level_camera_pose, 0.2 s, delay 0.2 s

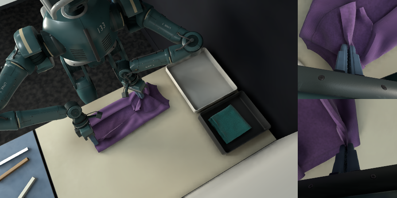R -278 1014 223, 29 84 -46, 46 -55 -70, 3. L -64 1002 456, 28 94 -17, -82 33 47, 4. Base. Camera 1807, -2 92 40, 100 2 0
R430754306529584454546445430003 L484751364528594483418533547004 B500500500

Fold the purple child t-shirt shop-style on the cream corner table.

R428754309528584453546445430000 L483751365530594482419535547000
